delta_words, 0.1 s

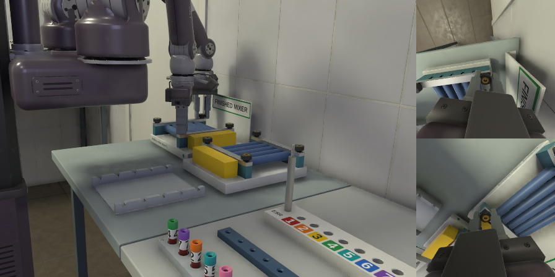R -68 254 1068, 0 100 -1, 4 1 100, 24. L -14 257 1297, 0 100 0, 98 0 21, 25. Base. Camera 339, 1 25 97, 100 -3 0

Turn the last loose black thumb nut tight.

R down 1 away 1 cw 28 close 8 L left 1 near 1 cw 27 close 8 B500500500
